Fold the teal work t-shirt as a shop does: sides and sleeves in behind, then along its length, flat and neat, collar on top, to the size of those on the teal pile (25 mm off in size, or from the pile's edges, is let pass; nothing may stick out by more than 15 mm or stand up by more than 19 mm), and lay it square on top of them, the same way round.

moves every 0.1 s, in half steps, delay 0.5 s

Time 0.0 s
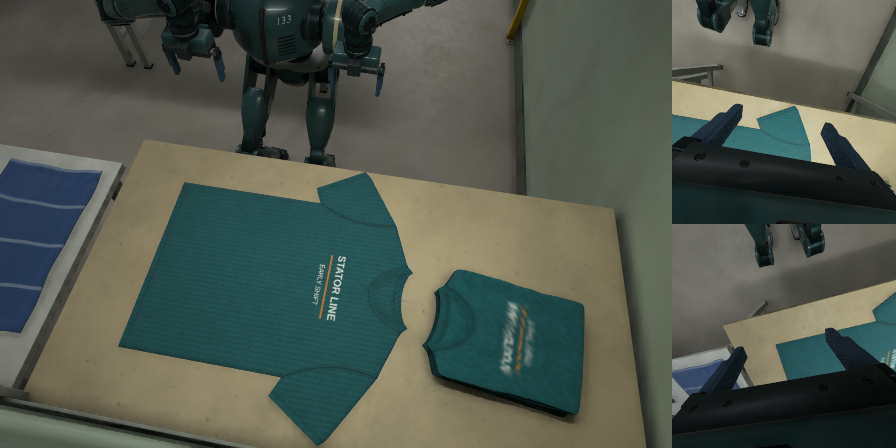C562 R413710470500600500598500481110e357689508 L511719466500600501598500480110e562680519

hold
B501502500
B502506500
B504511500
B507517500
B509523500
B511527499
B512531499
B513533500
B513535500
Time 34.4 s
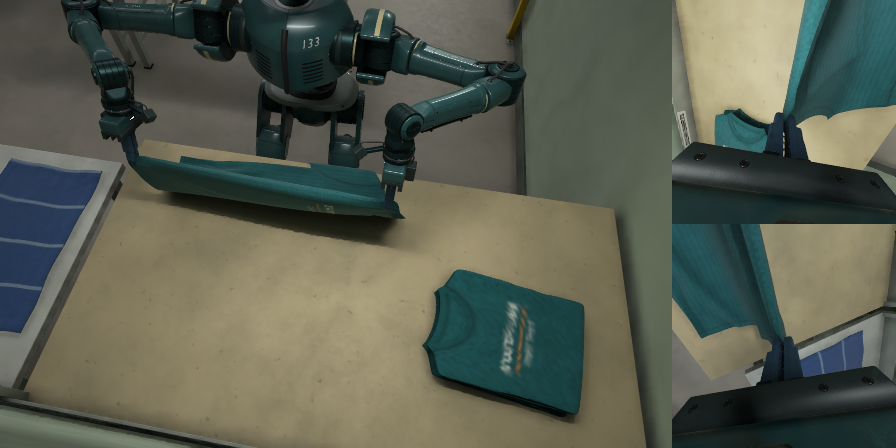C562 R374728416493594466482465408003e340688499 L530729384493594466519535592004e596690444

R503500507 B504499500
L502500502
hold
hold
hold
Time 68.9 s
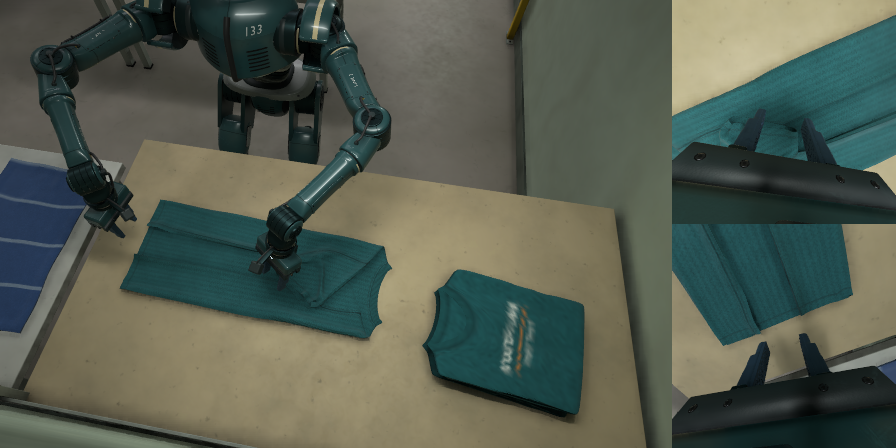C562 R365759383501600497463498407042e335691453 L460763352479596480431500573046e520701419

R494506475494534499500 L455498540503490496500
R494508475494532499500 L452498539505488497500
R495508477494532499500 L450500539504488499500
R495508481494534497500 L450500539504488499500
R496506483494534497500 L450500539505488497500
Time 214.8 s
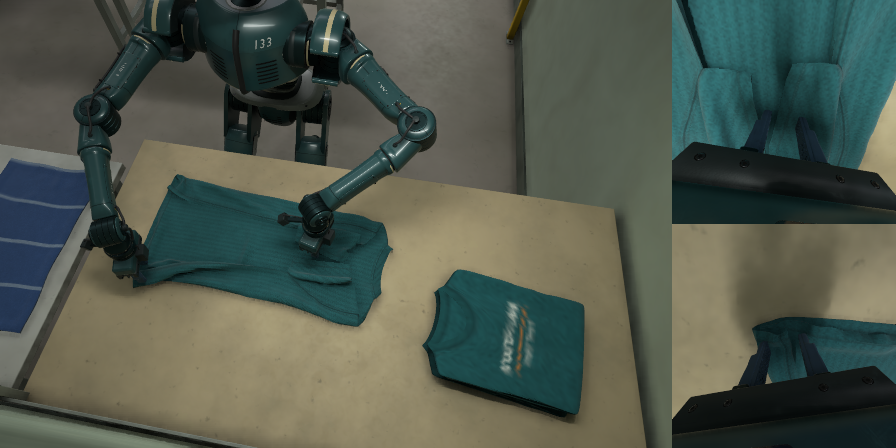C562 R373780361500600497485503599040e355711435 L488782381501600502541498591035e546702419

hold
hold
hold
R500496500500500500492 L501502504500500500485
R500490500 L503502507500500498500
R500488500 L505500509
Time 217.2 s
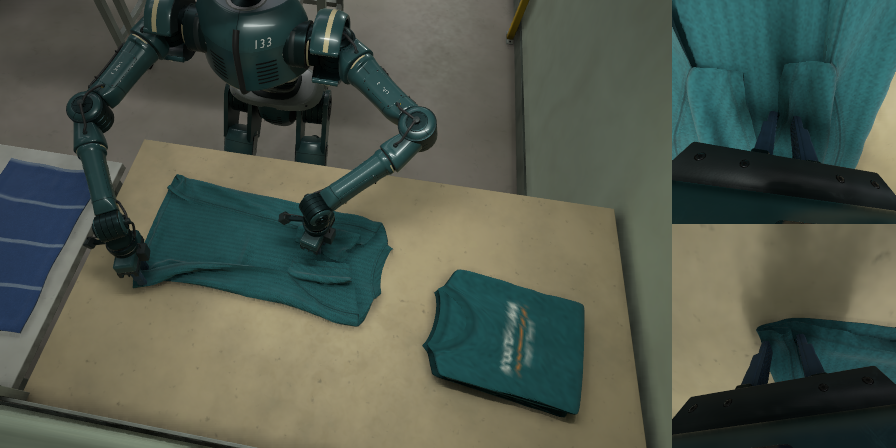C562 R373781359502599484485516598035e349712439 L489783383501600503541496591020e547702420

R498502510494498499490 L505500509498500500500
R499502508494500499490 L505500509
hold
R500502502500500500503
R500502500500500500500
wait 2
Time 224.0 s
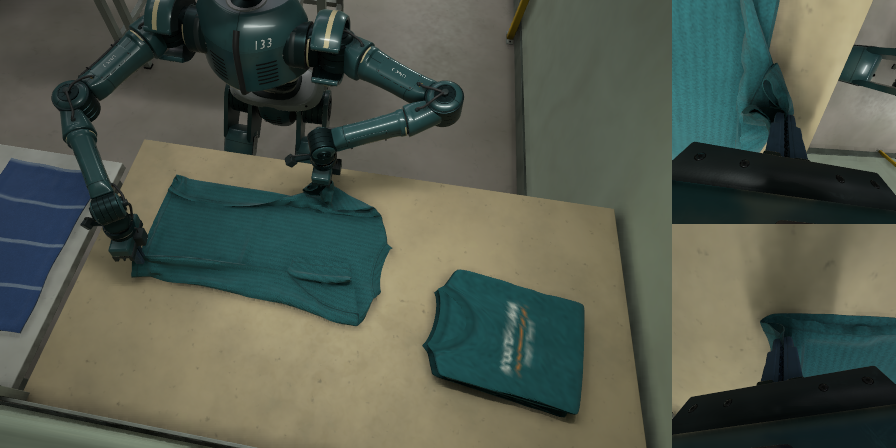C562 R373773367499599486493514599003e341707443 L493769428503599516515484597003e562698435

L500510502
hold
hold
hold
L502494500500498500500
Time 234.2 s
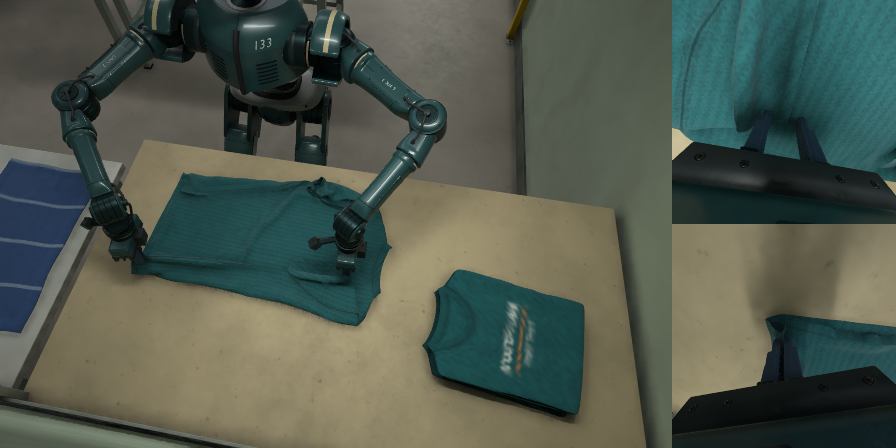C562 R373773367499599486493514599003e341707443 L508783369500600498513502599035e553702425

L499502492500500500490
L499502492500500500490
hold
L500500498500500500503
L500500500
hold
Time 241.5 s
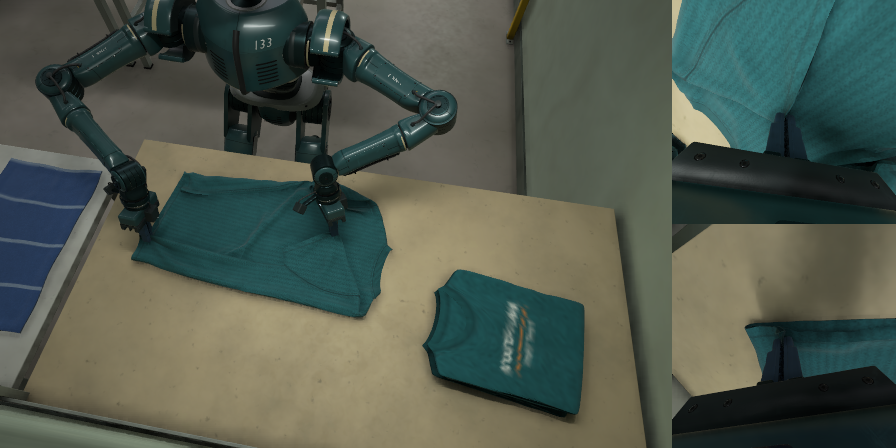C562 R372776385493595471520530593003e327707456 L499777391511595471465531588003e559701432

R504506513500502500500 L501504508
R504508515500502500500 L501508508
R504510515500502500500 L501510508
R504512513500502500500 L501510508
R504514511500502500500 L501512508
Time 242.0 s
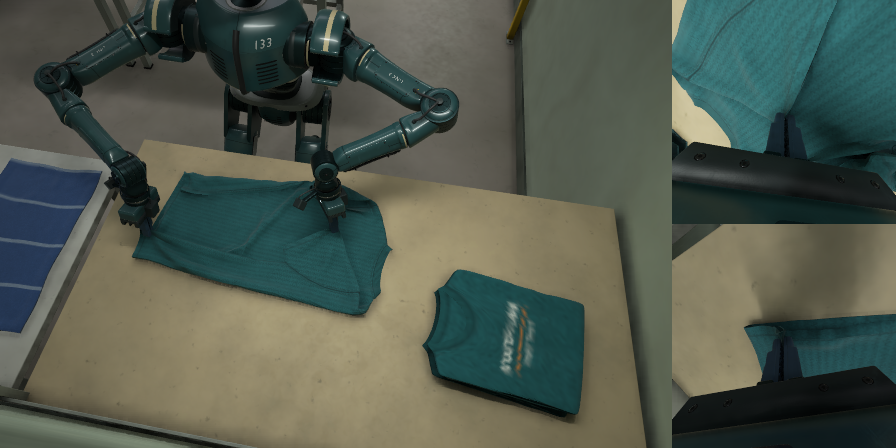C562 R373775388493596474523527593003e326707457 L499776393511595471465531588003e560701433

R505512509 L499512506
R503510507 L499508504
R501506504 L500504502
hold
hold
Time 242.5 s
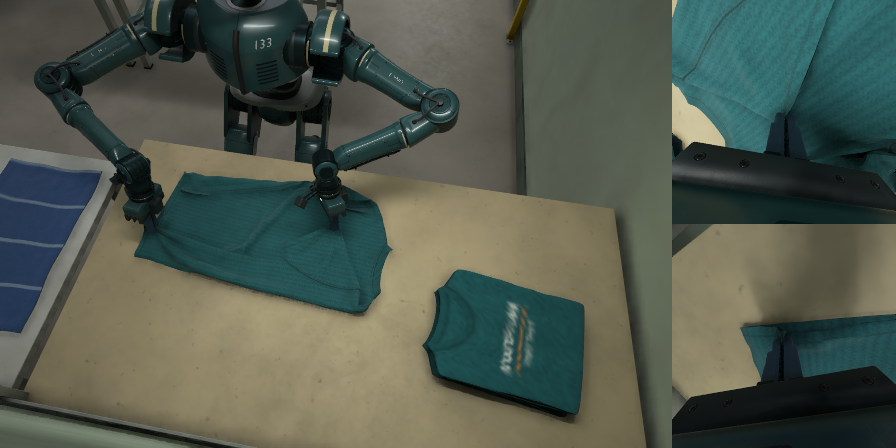C562 R374777392492596474524527593003e326708458 L499778395511595471465531588003e561702433

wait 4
R498496500 L500498500
R496490499 L502494500
R494486499 L502490498
R492484499 L500488498e498488498
R490482498 L500490498
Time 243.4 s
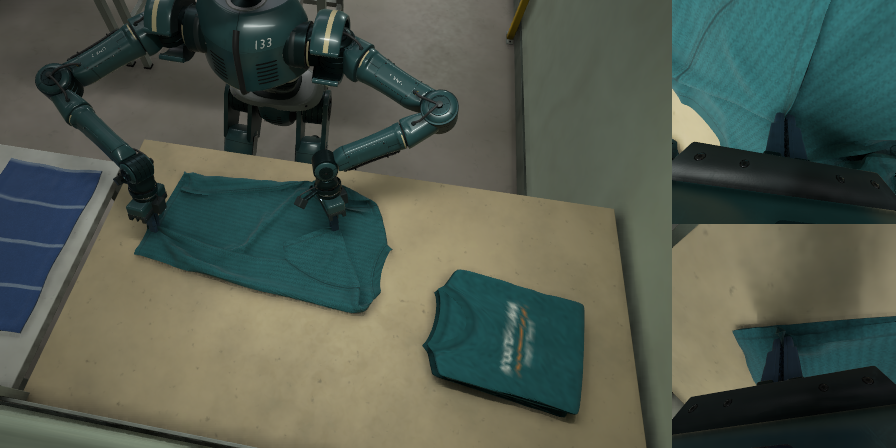C562 R375779393492596474525527593003e326709459 L499779396511595471465531588003e561702433

R490482498 L500490498
R492486499500498500500 L502492498
R494490499 L502494498
R494496501
L500498500498500500500
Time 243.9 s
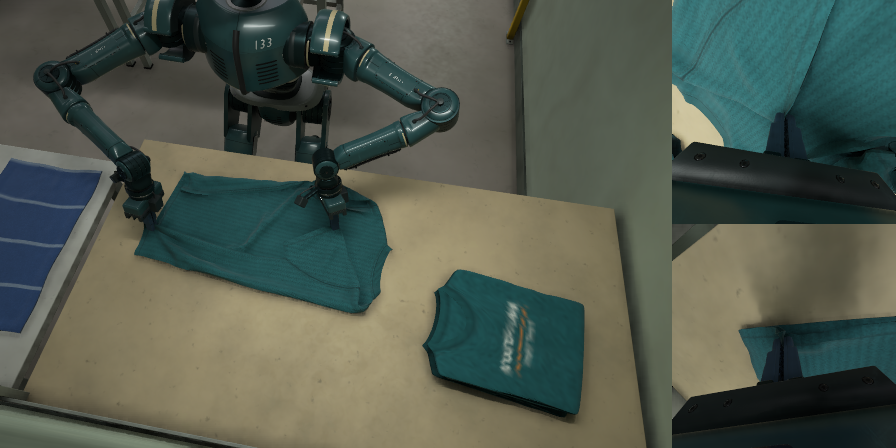C562 R373776393492596474525527593003e325708460 L499777396511595471465531588003e561701433

R498504502498500502500 L500502500
R500508502 L500506500498500498500
R501512504498502500500 L500508502496500497500
R501516504496502499500 L500510502
R499518506 L500512502498500500500
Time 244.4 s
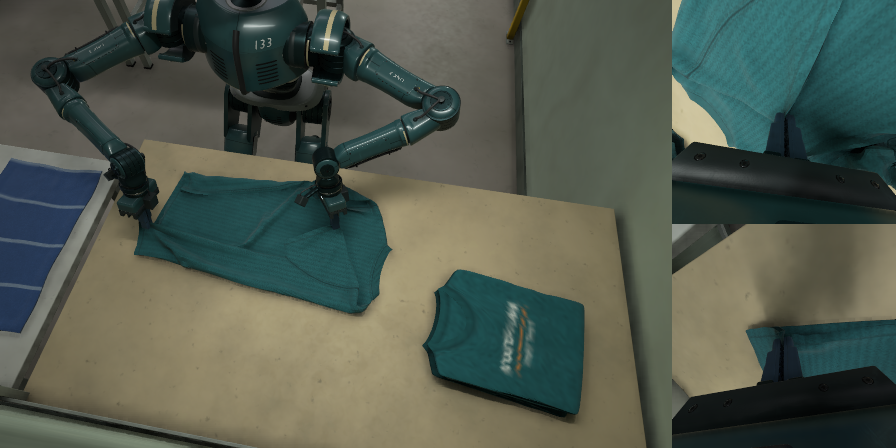C562 R371773393493596474524527593003e324706461 L500776396511595471465531588003e561700434

R499518506 L498512502
R501516504498502502500e500502500 L498510502498500500500
R501512504e500496498 L500508500
Re503498496
R500502500
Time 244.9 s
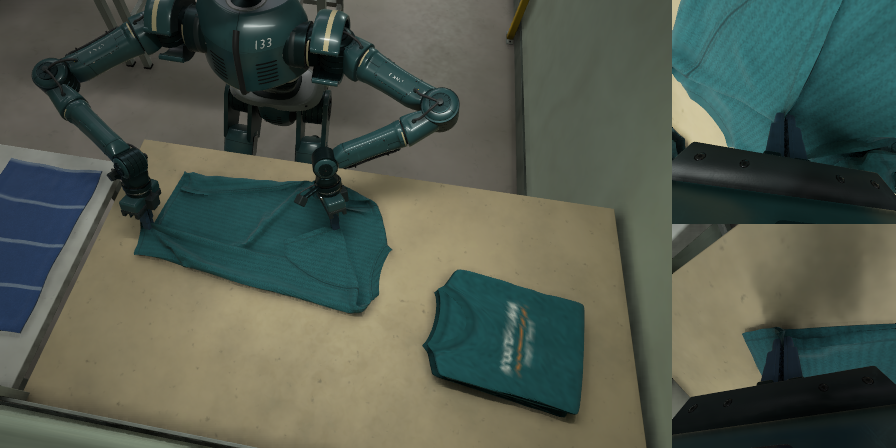C562 R371776394492595471525530592003e323707462 L500778396512594469465533588003e561701433

hold
hold
R501498504500500500532 L499500504500500500532
R503498507 L497498508
R501498508 L497498510
R501498508 L497500508
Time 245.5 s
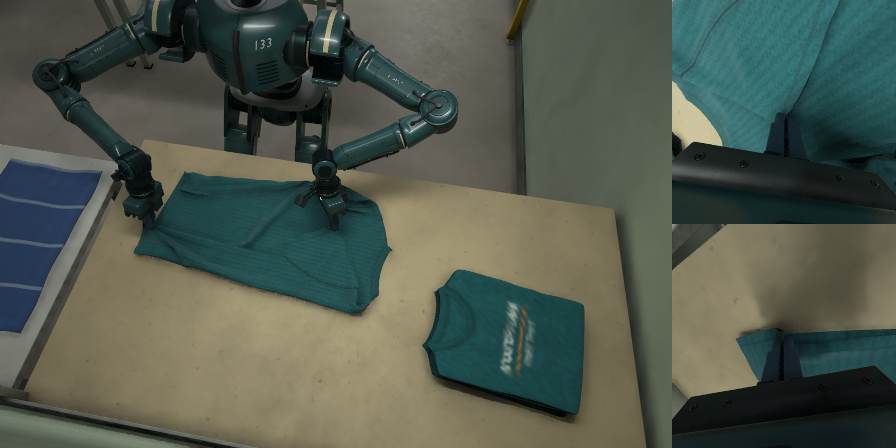C562 R371779395491595470525531592003e323708462 L499780396512594468465534587003e560702433

R503500509 L497500508
R503500509 L497500508
R503498509 L497498508
R503498509 L497498510
R502498512 L494498513
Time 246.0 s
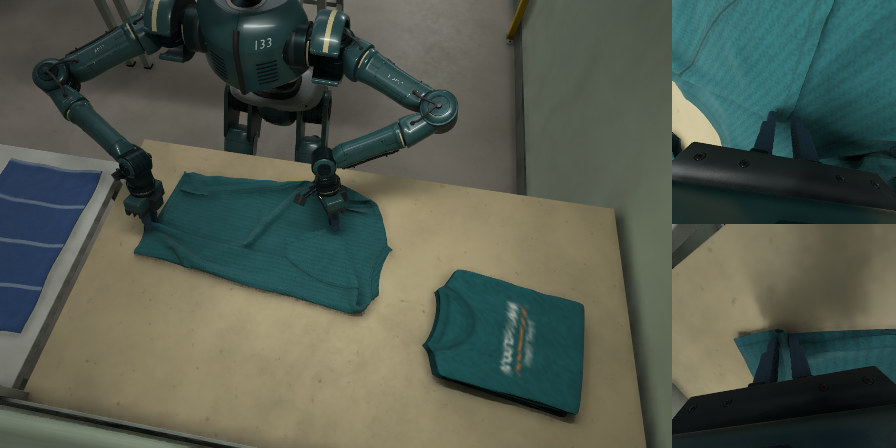C562 R372779396491595470525531592020e323708462 L499779397513594468466534587026e560702433

R505498519 L493498519
R508494526502500498500 L490496525502498500500
R509488532504498499500 L488488528504494503500
R509476536509498497500 L488472528507486507500
R510464538513498496500 L490456527508480511500
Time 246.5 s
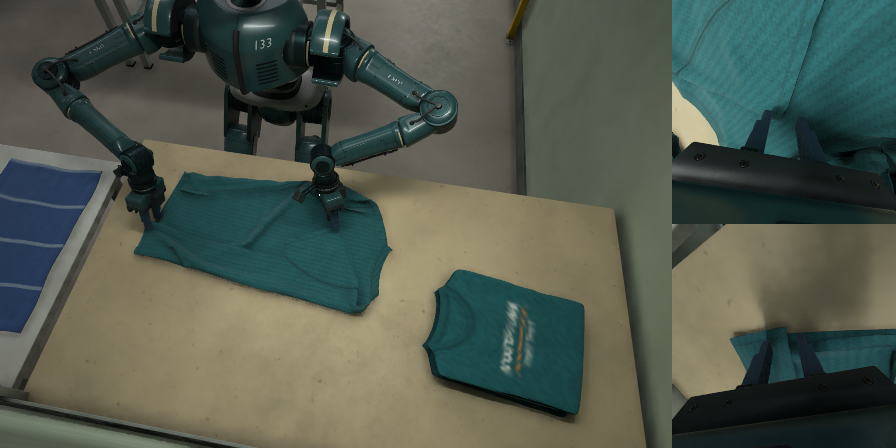C562 R372779398491595470525531592035e322708463 L498779399512594468466534587035e560702433

R511462536515498496500 L493454519510476512500
R511470532512498498500 L498462516511472510500
R512478528510498498500 L500468512509470509500
R512484528510500498500 L502472510507468507500
R512486526509500497500e500490500 L502474510507466507500
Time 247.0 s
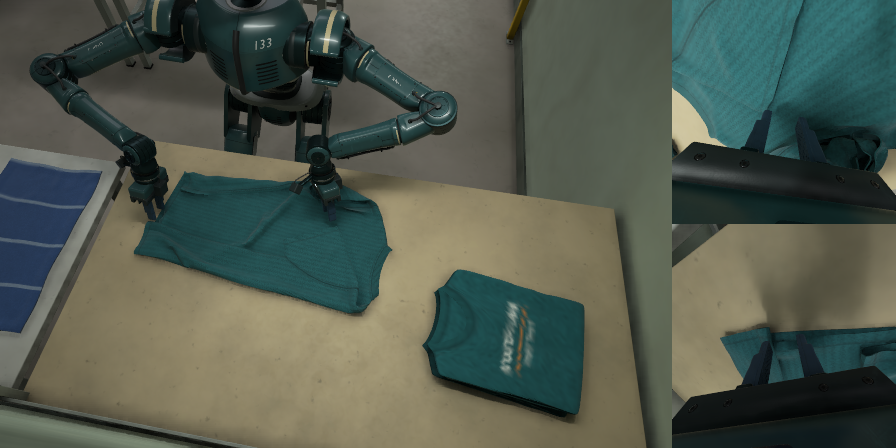C562 R374776406492596473525528593035e320707467 L495776406512595471460531586035e560702432

R514488524509500497500e498488500 L503476509507466507500
R514488524509498497500 L505476507507468507500
R515490522508498499500 L507478507507468507500
R517490521508500499500 L509480507509466507500
R519492519509500497500 L509484505507466507500
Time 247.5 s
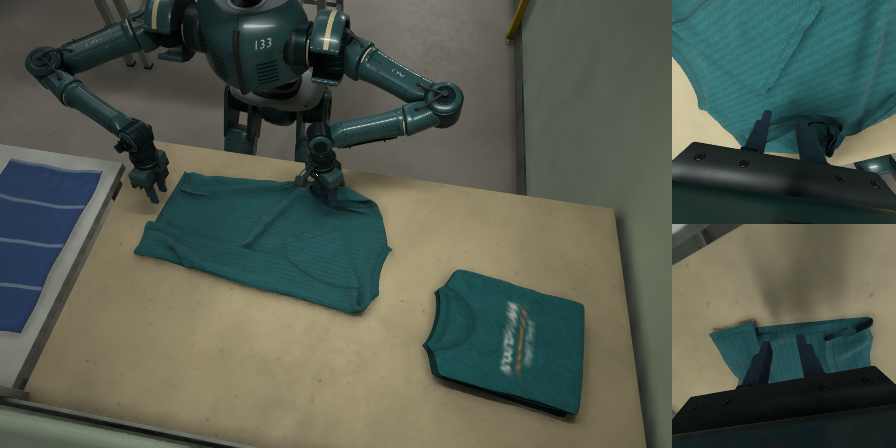C562 R377768415495599484524517596035e319704468 L495765411509598482436519574035e562699435

R518492517509500497500 L512486502507468507500
R518494515509500497500 L514488502507468507500
R516496513507498497500 L514492500507470507500
R515498508506498499500 L514496500505476505500
R511500506506500499500 L512498500504482503500
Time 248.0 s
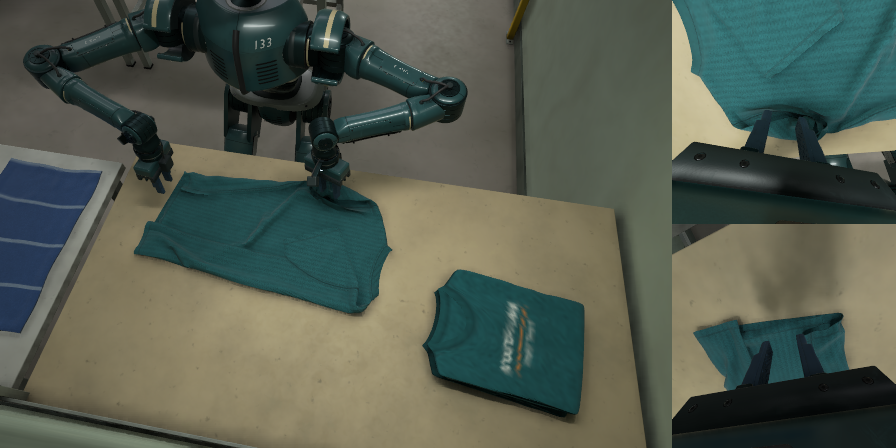C562 R382765421497600492524509597035e320702467 L496759413506599492415510551035e564697438

R510500503 L508500499502486502500
hold
hold
L500500500
hold
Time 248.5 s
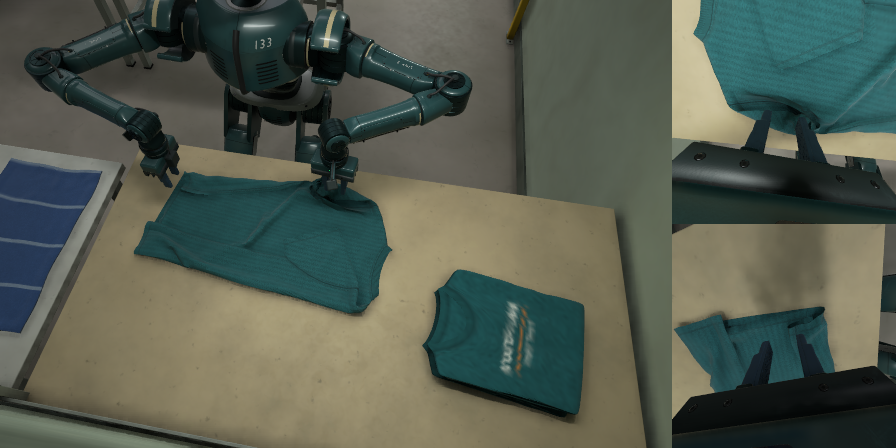C562 R386764425499600498523502597035e321702464 L500756413501600499403502526035e568697444

hold
R500502500 L498500500502504502500
R500504500 L498502502506510503500
R502506500 L496506501508518503500
R504506501 L492508501509524505500
R504508499 L491508503511528508500
R502510498 L491508503511530508500e495496493
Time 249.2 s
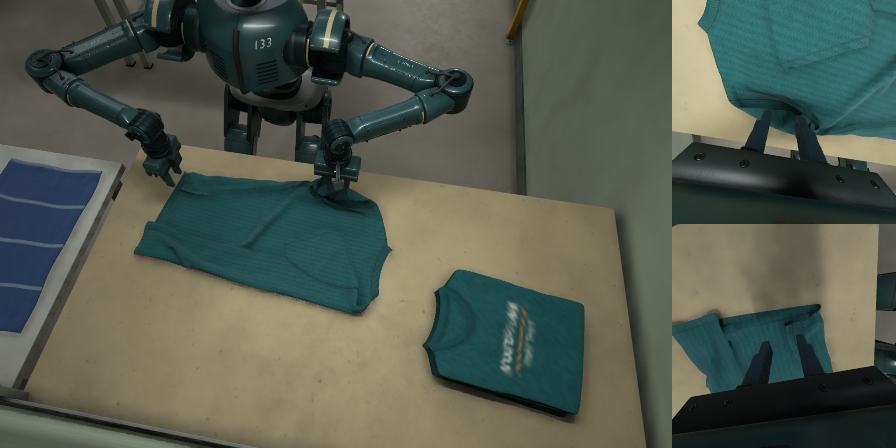C562 R387764426500600500523500597035e322702463 L501756413500600500402500520035e568698445

R502510500502500500500 L491508505513532508500e492494489
R504510501 L490508502513532508500
R504510501 L490510502513532508500
R504510501500498498500 L491510505513532508500
R504510501 L491508505511532508500
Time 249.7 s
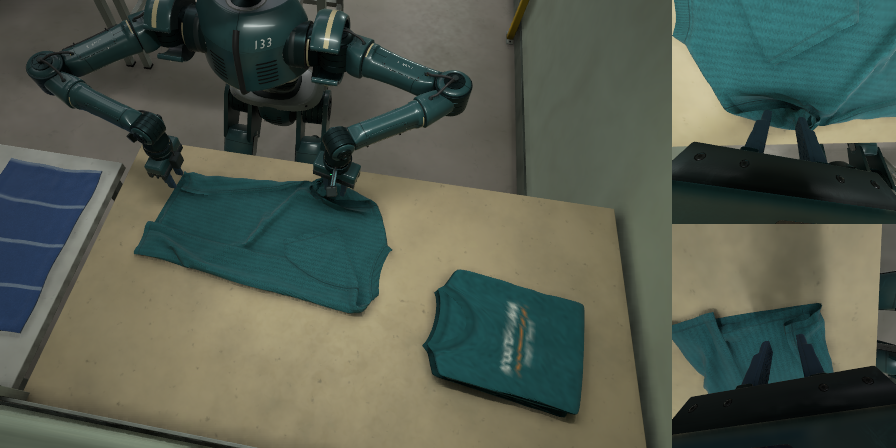C562 R388765425500600500523500597035e322703463 L499758414496600509408493539035e568698444

R504510499500500500500 L491508503511532508500
R504510499 L493508503513532508500
R504510499 L493508503513532508500
R502508500 L491508503513534508500
R502510500 L491508503513532508500
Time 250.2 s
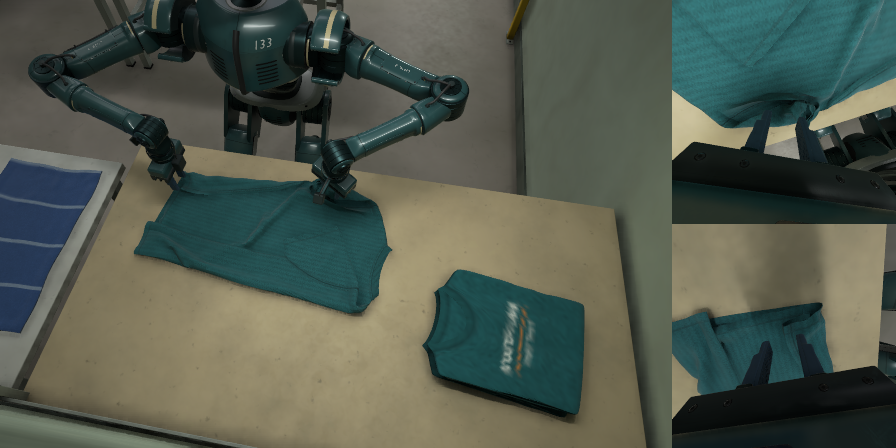C562 R389768426500600501522499597035e323704462 L496760415493597522425480563035e565698440

R504510501 L493508503513532508500
R504510501502498500500 L493508503513532508500
R504510499 L493508503513532508500e481500477
R504510499 L493508503511532508500e479496477
R504510501 L493508503511532508500e479506479
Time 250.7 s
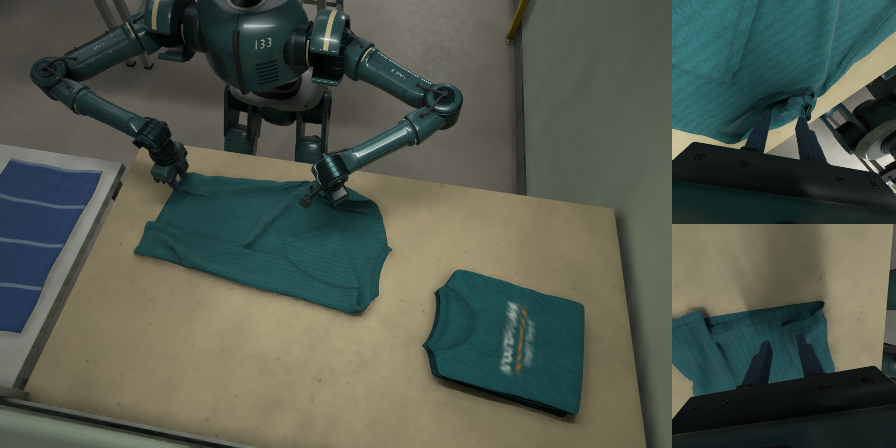C562 R390771425500600501522499597035e324705461 L494763415494593536450466580035e562699434

R502510500 L495508503513532508500e479508479
R504510501e503500496 L496508501513532508500
R504508501e503498496 L494506501513532508500
R504506499e503500496 L496506501511530508500
R502508498 L496506501509524505500
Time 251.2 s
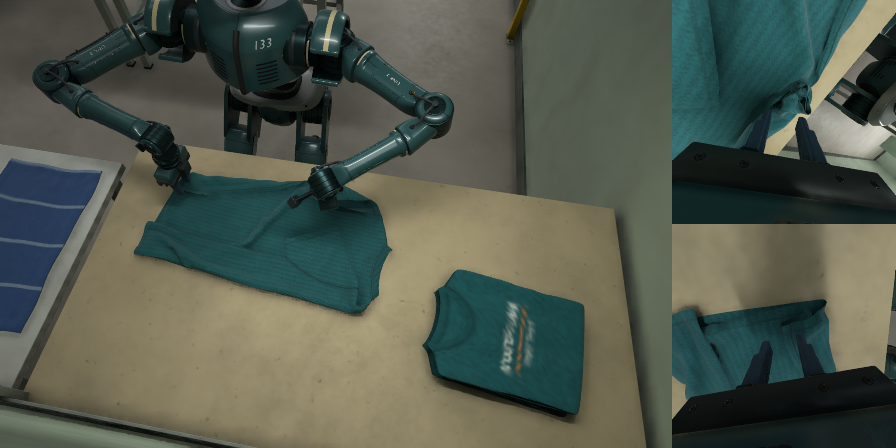C562 R391774425500600502522498598035e325707459 L492765416500588547479454586035e556700428

R502506500 L496504501508518503500
R502504500 L498504502504512503500
L500502500502506502500
hold
hold
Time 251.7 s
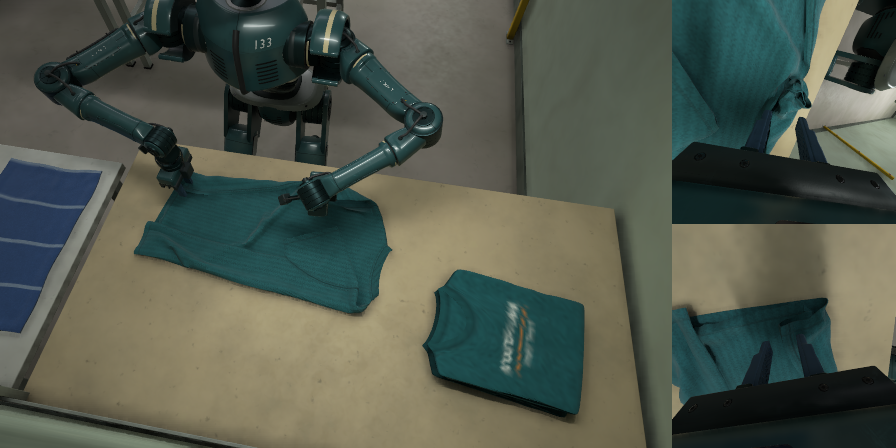C562 R392776425500600502522498598035e326707459 L491767417508582556508443582035e550702422

hold
R500502500 L500504502
L500508502
R500506500 L499514504
R500508500 L499516508
R500508500 L498518510
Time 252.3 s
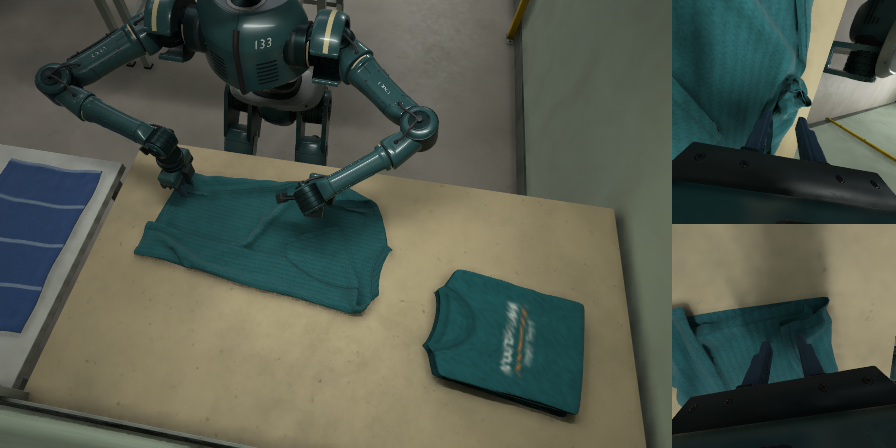C562 R392777425500600502522498598035e326708458 L491767417511581558516441579035e548703420

R500508500 L500520512
R500508500 L502518514
R500508500 L502516514
R500508500 L502514514
R500510500 L504512517
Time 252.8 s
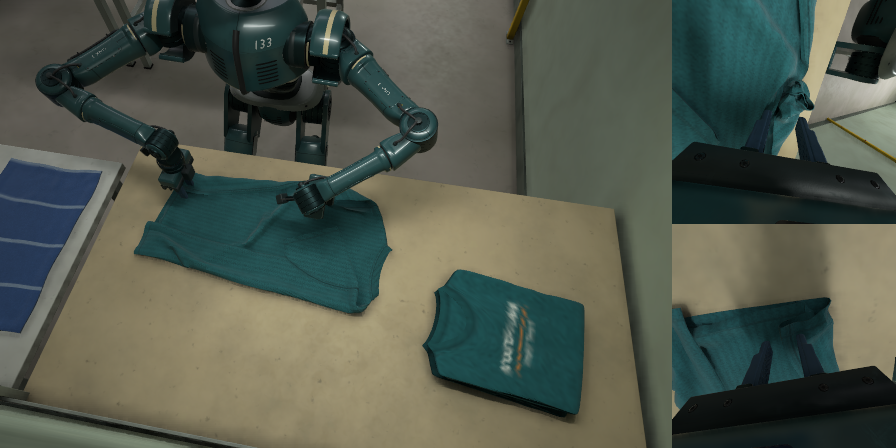C562 R392778425500600502522498598035e326709458 L490770418511581558516441579035e548704420

R500508500 L503510519
R500506500 L504508517
R500504500 L502504512
R500504500 L502502510
hold
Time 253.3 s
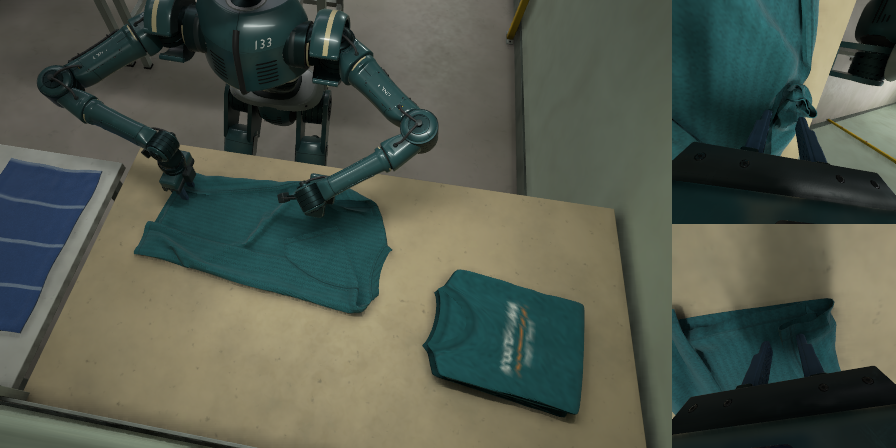C562 R392780425500600502522498598035e326710458 L491775422511581558515441580035e548706421

hold
hold
hold
R499500504502500500484 L498504498500502500484
R501500508 L499508496
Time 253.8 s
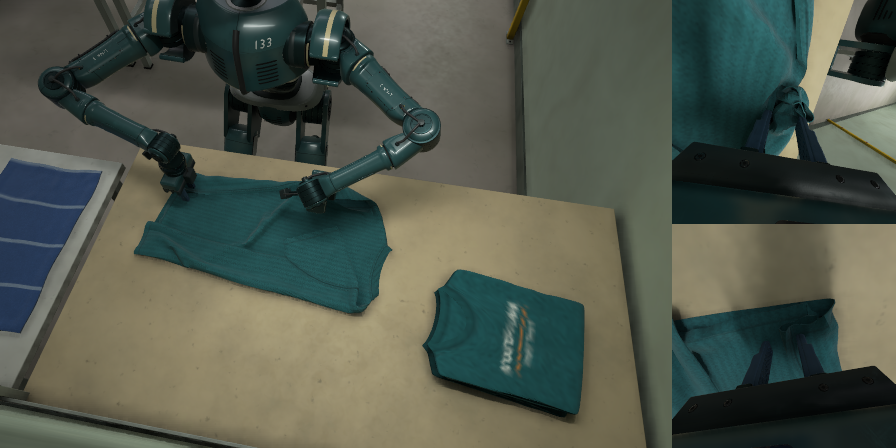C562 R392782425500600502522498598035e327711458 L492776426511581558515441579035e550707423

R502500510 L499508494
R501500508 L501508496
R501500504 L500506498
hold
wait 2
R501500504500500498491 L498502498500500500491
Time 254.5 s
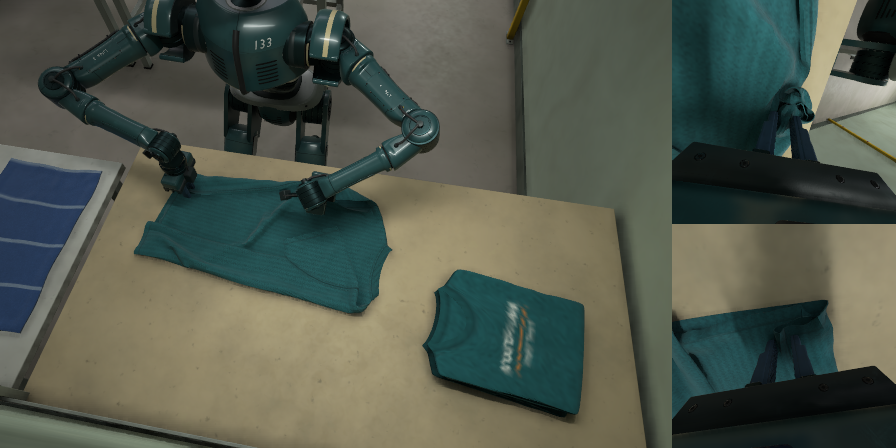C562 R393782427500600503522497598019e326711458 L491777425512581558516441579019e549707422

R501500508500500498491 L499504494500500500491
R500500510500500500491 L499504492500500500491
R501500508500500500495 L499504494500500500495
L499504496500500500495
hold
R500500500
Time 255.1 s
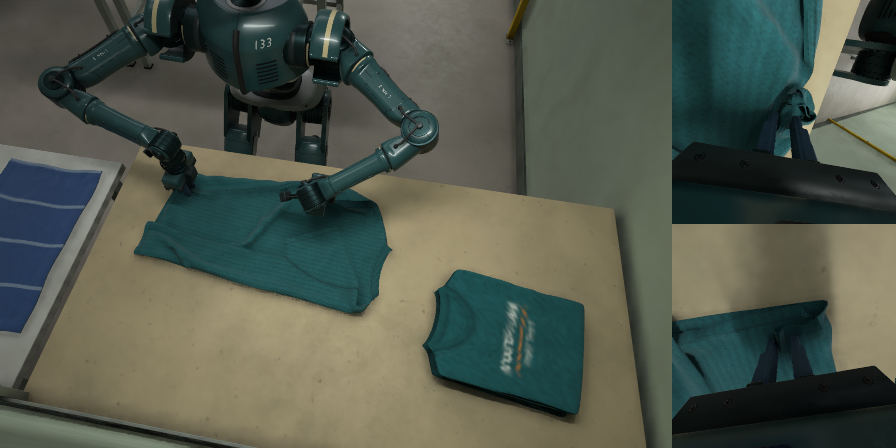C562 R393782427500600503522497598018e326711459 L491778425512581558516441579019e549708422

hold
L500498500500500500490
R500498500 L500494498
R500496500 L501490496498498500500
R498494500 L501486494
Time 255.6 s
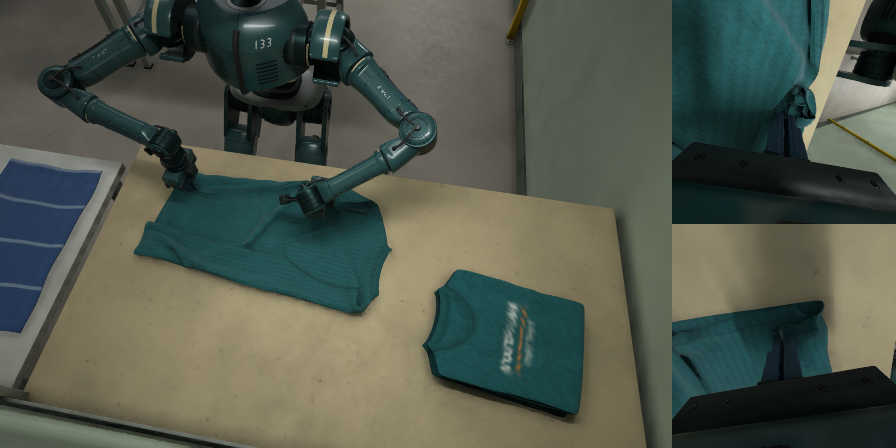C562 R393782429501600503522497598002e326711459 L491779423512581558516441579004e548708421

R498492500 L501482492498498498500
R498488498 L500476490496496497500
R498488498 L500472490
R498488498 L502474490498498500500
R498490498 L502478490498498498500
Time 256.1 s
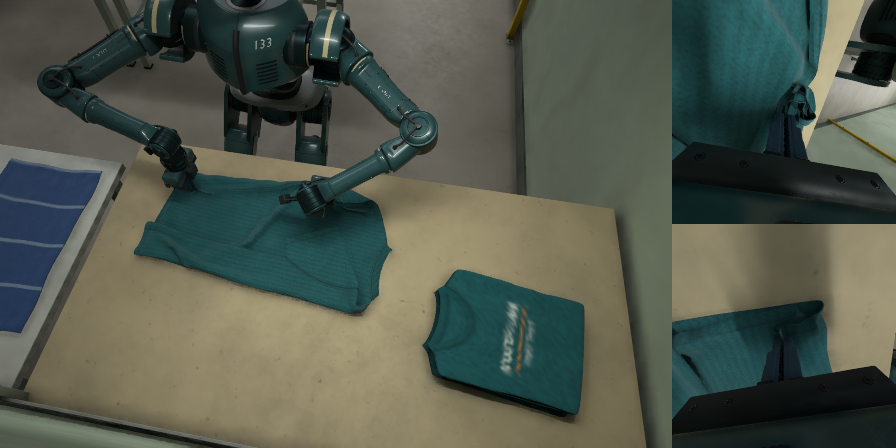C562 R393781429501600503521497598002e326711459 L491778423511581557515442580003e548708421

R498492498 L501484492498498498500
R498494500502500500500 L501490496498498500500
L500494498
hold
hold
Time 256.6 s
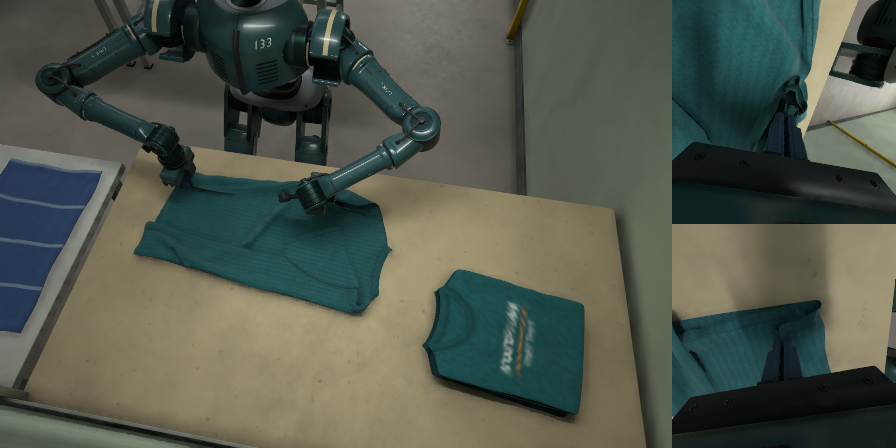C562 R392778429501600503521497598002e325709460 L491771420511582555513443582003e549705422

hold
hold
hold
hold
hold
L504494499500498500500
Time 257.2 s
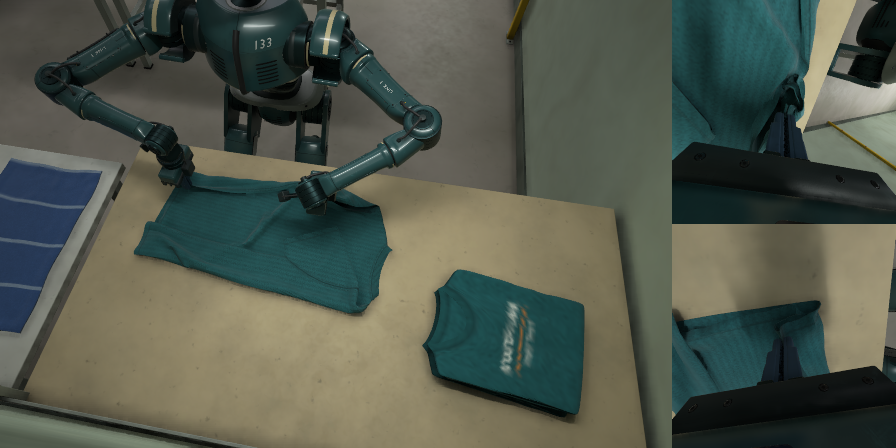C562 R392777429501600504521496598002e325709460 L491769419511583555511444582003e550704422

R498498500 L507484497498496500500
R498494500 L511474496496494501500
R496492499502500500500 L513466492496492501500
R496492497 L516460488498488502500
R495492495502500498500 L517460484496488501500
R494490497502500498500 L517462480495488503500
R494490497502500500500 L515464478495488503500
R495490495504500501500 L514468476496486501500
R495490495504500499500 L512470472494482499500
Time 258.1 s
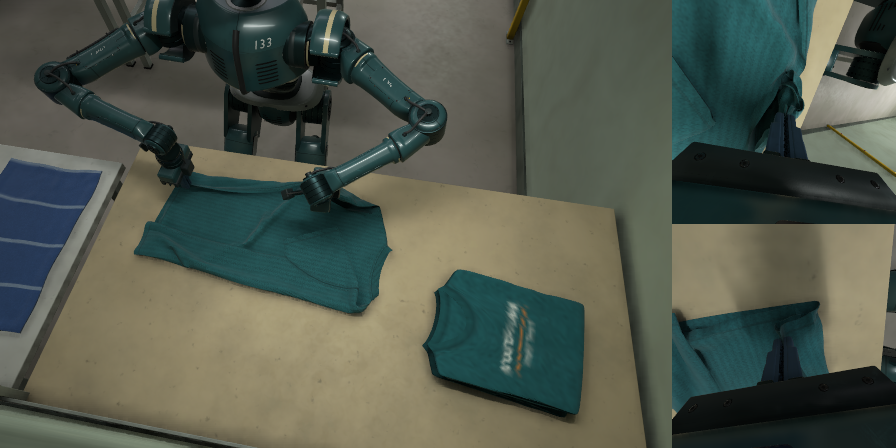C562 R392776429501600504521496598002e325708460 L494764418508584553508446584003e553702425

R495490495504500499500 L511472465494480499500
R493490495 L512474459494480499500e503486505
R493490493504500499500 L509478453494480499500e496482497
R493492491504500499500e500490498 L506482450494478499500e495490495
R491494491504500501500 L501486452494478499500
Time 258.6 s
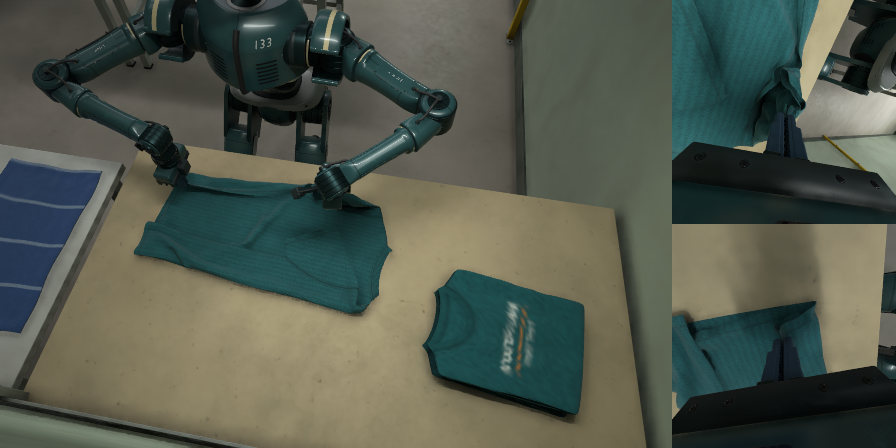C562 R390774428501600507521493597002e324707460 L498754412499586550499450586003e558699430

R493496491504500501500 L499492451494480499500
R493498491504500499500 L493500450496480497500
R493500491504500499500 L491506450496480497500
R491500491504500499500 L489510452494480499500
R493500491504500499500 L491512450494480499500
